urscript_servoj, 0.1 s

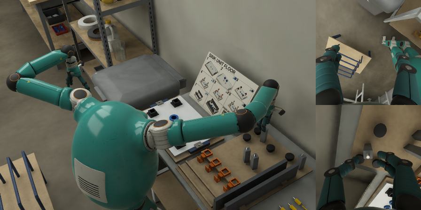R joints 91 86 -86 70 -75 83 7, 493 -528 979, -1 -1 -100, -100 7 1, 42, tips 0 -30 146, 12 29 147, -12 29 146. L joints 101 135 -78 131 -66 93 -71, 221 454 1076, 0 0 -100, 0 -100 0, 126, tips 0 75 145, 12 -74 147, -12 -74 147. Torso joints 471. Base. Camera -747 -826 2158, 61 47 -64, 54 -84 -9
servoj([1.5939, 1.5017, -1.5088, 1.2297, -1.3081, 1.4565, 0.1242]) # right
rq_move(170) # right
set_thumb([0.000, -0.030, 0.146]) # right
set_index([0.012, 0.029, 0.147]) # right
set_middle([-0.012, 0.029, 0.146]) # right
servoj([1.7587, 2.3579, -1.3649, 2.2944, -1.1516, 1.6308, -1.2356]) # left
rq_move(0) # left
set_thumb([0.000, 0.075, 0.145]) # left
set_index([0.012, -0.074, 0.147]) # left
set_middle([-0.012, -0.074, 0.147]) # left
set_torso([0.471])
set_base([0.000, 0.000, 0.0000])

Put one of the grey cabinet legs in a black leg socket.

servoj([1.5670, 1.4919, -1.5124, 1.2256, -1.3077, 1.4264, 0.1344]) # right
set_thumb([0.000, -0.031, 0.146]) # right
set_base([0.000, 0.000, -0.0003])
